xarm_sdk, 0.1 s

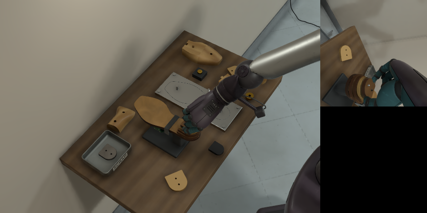R 483 97 159, 58 0 -81, 0 100 0, 23, tips 16 19 124, 15 70 125, 7 45 63, -10 43 56, -22 42 51. Camera 115 662 1158, 38 -45 -80, -81 -59 -5
arm.set_servo_cartesian([483.3, 97.2, 159.1, 179.9, 35.7, 179.9])
arm.set_gripper_position(207)
arm.move_thumb(15.5, 19.0, 124.4)
arm.move_index(15.3, 69.8, 125.4)
arm.move_middle(6.6, 44.9, 63.0)
arm.move_ring(-10.3, 42.8, 56.0)
arm.move_little(-22.1, 42.1, 50.6)

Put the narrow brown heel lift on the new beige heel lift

arm.set_servo_cartesian([483.2, 96.9, 156.9, 179.9, 35.7, 179.8])
arm.set_gripper_position(71)
arm.move_thumb(16.6, 31.8, 122.3)
arm.move_index(16.1, 58.1, 123.4)
arm.move_ring(-10.6, 42.2, 55.9)
arm.move_little(-21.5, 41.3, 50.9)
